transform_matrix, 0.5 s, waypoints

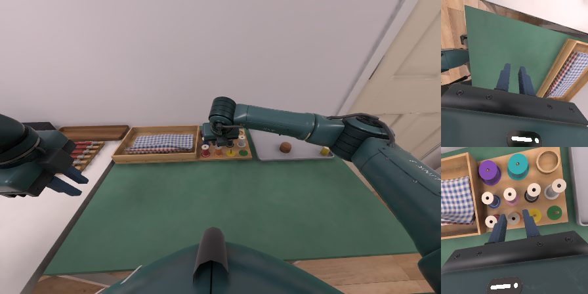R 547 -19 79, 51 2 -86, 7 -100 1, 33. L 317 312 152, 15 0 -99, 99 0 15, 18. Base. Camera 113 -4 437, 75 -3 -66, -4 -100 0
right matrix: 0.860 0.066 0.506 0.547 0.064 -0.998 0.021 -0.019 0.506 0.014 -0.862 0.079; gripper: 0.033
left matrix: 0.000 0.989 0.147 0.317 1.000 0.000 0.001 0.312 0.001 0.147 -0.989 0.152; gripper: 0.018
base: 0.000 0.000 0.000

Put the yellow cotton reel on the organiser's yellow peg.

right matrix: 0.865 0.029 0.500 0.544 0.030 -1.000 0.006 -0.216 0.500 0.010 -0.866 0.089
